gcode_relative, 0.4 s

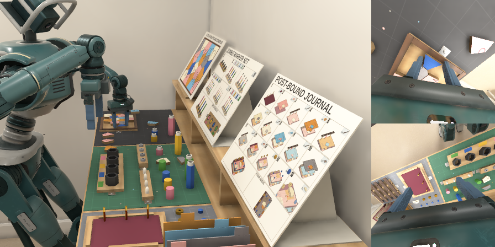R 311 -332 290, 1 0 -100, 0 100 0, 110. L 274 400 27, 0 0 -100, -86 -51 0, 50. Base. Camera 550 -1457 652, 2 95 -31, 100 -1 2

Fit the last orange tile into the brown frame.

T2 G91 G1 X-0.5 Y-22.5 Z13.9 A0.0 B0.0 C-2.7 S59.9
